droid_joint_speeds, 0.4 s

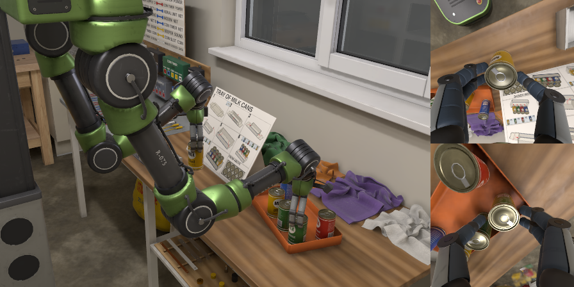R joints 0 17 87 23 -71 143, 630 -184 895, 0 0 -100, -81 -58 0, 58, tips 0 -38 146, 12 37 146, -12 37 147. L joints -10 10 115 -41 -107 -124, 512 215 1001, 0 0 -100, 43 90 0, 46, tips 0 31 144, 12 -31 146, -12 -32 146. Torso joints 679. Base. Camera -207 -986 1638, 51 76 -41, 84 -55 1

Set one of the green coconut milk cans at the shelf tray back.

[0.00, 0.00, 0.00, 0.00, 0.01, 0.00, 0.56, 0.000, 0.012, 0.000, 0.000, -0.009, 0.000, 0.000, -0.010, 0.000, 0.00, 0.00, 0.00, 0.00, 0.00, 0.00, 0.75, 0.000, 0.000, 0.000, 0.000, 0.000, 0.000, 0.000, 0.000, 0.000, 0.000, 0.000, 0.000, 0.000]
